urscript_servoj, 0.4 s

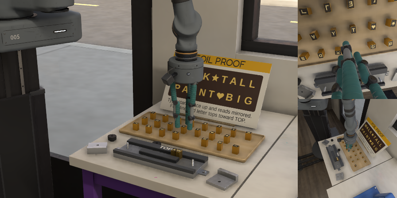R joints -30 -31 65 103 -4 14 -90, 373 391 60, 0 0 -100, 54 84 0, 30. Torso joints 867. Camera 1333 -431 587, -77 55 -34, 58 81 -1
servoj([-0.5156, -0.5452, 1.1273, 1.7985, -0.0716, 0.2452, -1.5638])
rq_move(196)
set_torso([0.867])

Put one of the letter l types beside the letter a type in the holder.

servoj([-0.6419, -0.5821, 1.1950, 1.5906, -0.0935, 0.4054, -1.8703])
